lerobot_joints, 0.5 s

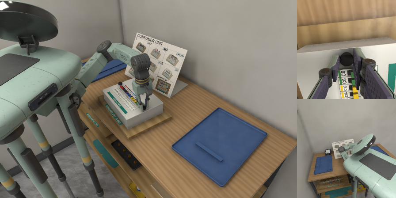R joints 6 107 68 117 65 101 3, 368 -360 121, 0 0 -100, -74 67 0, 23. Torso joints 569. Base. Camera -383 -712 829, 71 31 -63, 37 -93 -4
{"j1.pos": 5.6, "j2.pos": 106.8, "j3.pos": 67.8, "j4.pos": 117.4, "j5.pos": 64.7, "j6.pos": 100.9, "j7.pos": 3.3, "grip.pos": 19, "t1.pos": 568.5, "forward.pos": 0.0, "left.pos": 0.0, "turn_left.pos": 0.0}

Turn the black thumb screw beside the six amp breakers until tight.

{"j1.pos": 3.4, "j2.pos": 111.8, "j3.pos": 70.6, "j4.pos": 117.4, "j5.pos": 61.8, "j6.pos": 95.7, "j7.pos": -46.4, "grip.pos": 32, "t1.pos": 569.9, "forward.pos": 0.0, "left.pos": -0.1, "turn_left.pos": 0.0}
